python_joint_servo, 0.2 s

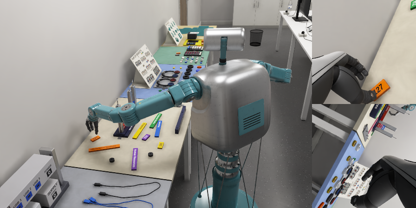R joints 0 68 -8 101 -38 15 20, 549 -413 133, 93 -17 -32, 17 98 -1, 27, tips 15 17 124, 15 76 125, 7 44 74. L joints 49 69 -45 60 80 -41 -3, 540 618 66, 1 0 -100, -98 -22 -1, 39, tips 15 -20 124, 21 -73 125, 4 -74 125. Torso joints 265. Base. Camera -947 973 1005, 78 -42 -47, -51 -86 -6
right.servo_j([-0.007, 1.184, -0.133, 1.754, -0.659, 0.267, 0.344])
right.gripper.move(0.027)
right.move_thumb(0.015, 0.017, 0.124)
right.move_index(0.015, 0.076, 0.125)
right.move_middle(0.007, 0.044, 0.074)
left.servo_j([0.859, 1.203, -0.792, 1.046, 1.388, -0.723, -0.048])
left.gripper.move(0.039)
left.move_thumb(0.015, -0.020, 0.124)
left.move_index(0.021, -0.073, 0.125)
left.move_middle(0.004, -0.074, 0.125)
torso.move(0.265)
base.move(0.000, 0.000, 0.000)

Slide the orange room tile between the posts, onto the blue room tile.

right.servo_j([-0.008, 1.184, -0.132, 1.754, -0.659, 0.267, 0.343])
right.move_thumb(0.016, 0.018, 0.124)
right.move_index(0.016, 0.076, 0.125)
left.servo_j([0.845, 1.181, -0.792, 1.017, 1.388, -0.695, -0.066])
